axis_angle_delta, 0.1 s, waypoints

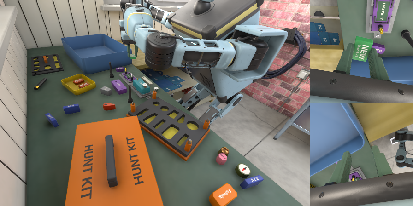R 384 -314 144, 0 0 -100, -100 1 0, 39. L 411 -165 123, 0 -19 -98, 100 0 0, 28. Base. Camera 608 615 419, -33 -71 -62, -93 37 7

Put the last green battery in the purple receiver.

right position: 0.1 0.0 0.0; rotation: -0.14 -0.65 -0.75 0.3
left position: 0.0 0.0 0.0; rotation: 0.68 0.71 -0.15 0.1; gripper: 0.0
base: 0.1 -2.1 10.2
